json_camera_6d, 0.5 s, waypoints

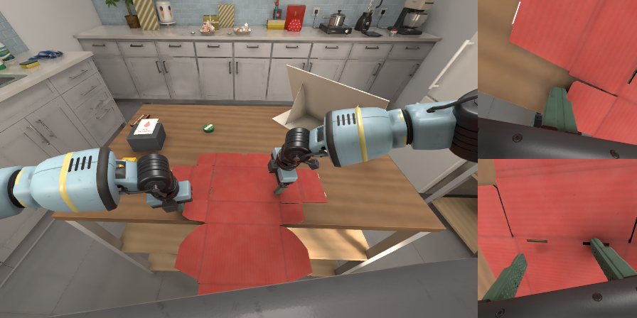R 128 70 637, -13 51 85, 12 86 -50, 90. L -188 156 570, 3 59 81, 98 -16 8, 0. Base. Head -7 46. Camera 533, 0 -70 -72
{"right": {"position": [0.128, 0.070, 0.637], "rotation": [0.984, -0.043, 0.173, 0.124, 0.860, -0.495], "gripper": 0.090}, "left": {"position": [-0.188, 0.156, 0.570], "rotation": [-0.179, -0.791, 0.585, 0.983, -0.161, 0.084], "gripper": 0.000}, "base": [0.000, 0.000, 0.000], "head": [-0.115, 0.804]}

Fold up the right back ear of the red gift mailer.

{"right": {"position": [0.129, 0.078, 0.646], "rotation": [0.984, -0.036, 0.174, 0.116, 0.872, -0.476], "gripper": 0.091}, "left": {"position": [-0.165, 0.130, 0.544], "rotation": [-0.178, -0.790, 0.587, 0.983, -0.166, 0.075], "gripper": 0.000}, "base": [0.000, 0.000, 0.000], "head": [-0.115, 0.803]}
